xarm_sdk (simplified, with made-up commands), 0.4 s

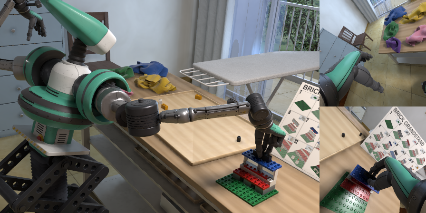R 366 -704 115, 1 0 -100, 100 -3 1, 11, tips 15 32 124, 23 58 125, 6 57 125, -10 43 56, -22 42 50. L 196 471 289, -2 0 -100, -90 -43 2, 96, tips 15 12 123, 21 -106 124, 4 -106 125, -13 -107 122, -28 -104 102. Base. Camera -658 -1230 719, 66 65 -39, 72 -70 5
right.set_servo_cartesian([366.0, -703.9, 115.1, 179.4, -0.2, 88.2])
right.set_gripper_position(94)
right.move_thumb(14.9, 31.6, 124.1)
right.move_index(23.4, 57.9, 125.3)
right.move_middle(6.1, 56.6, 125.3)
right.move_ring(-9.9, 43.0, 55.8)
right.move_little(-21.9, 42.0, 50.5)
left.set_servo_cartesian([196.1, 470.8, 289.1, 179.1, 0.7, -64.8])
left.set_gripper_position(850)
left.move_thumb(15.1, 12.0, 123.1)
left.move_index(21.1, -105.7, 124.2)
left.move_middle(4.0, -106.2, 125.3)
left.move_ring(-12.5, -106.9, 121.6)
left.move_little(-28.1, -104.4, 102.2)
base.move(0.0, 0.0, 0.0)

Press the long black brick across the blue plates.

right.set_servo_cartesian([366.1, -704.0, 112.9, 179.3, -0.3, 88.2])
right.set_gripper_position(0)
right.move_thumb(16.3, 46.7, 119.3)
right.move_index(22.8, 51.5, 122.8)
right.move_middle(5.5, 46.9, 120.5)
right.move_ring(-10.0, 43.3, 55.7)
right.move_little(-21.5, 42.1, 50.4)
left.set_servo_cartesian([196.2, 470.7, 289.1, 179.1, 0.7, -64.8])
base.move(0.0, 0.1, 0.0)
